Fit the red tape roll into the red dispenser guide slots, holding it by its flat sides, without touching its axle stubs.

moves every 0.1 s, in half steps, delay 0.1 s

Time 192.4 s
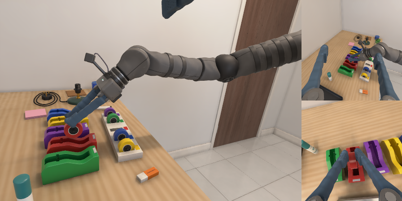C520 R445561360433567469458500591017e567520410 L492486319429528565569511571124e554512208

R454518481
R465526485
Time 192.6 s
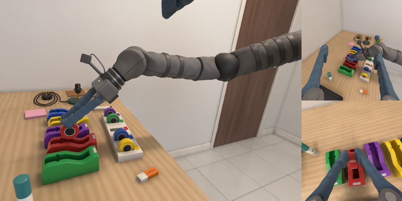C520 R442562359433567469459500591017e565518406 L492486319429528564569511571124e554512208

R478532490
R492530497
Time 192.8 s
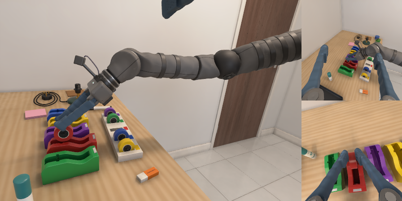C520 R438563357433567469459500591017e563515400 L492486319429528564569511571124e554512208

R496522500
R499514498
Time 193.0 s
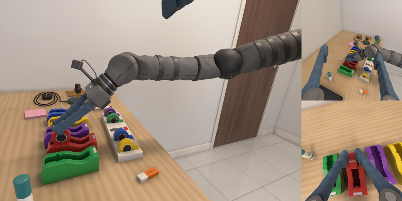C520 R438566357432567470459500591017e562515397 L492486319429528565569511571124e554512208

hold
hold
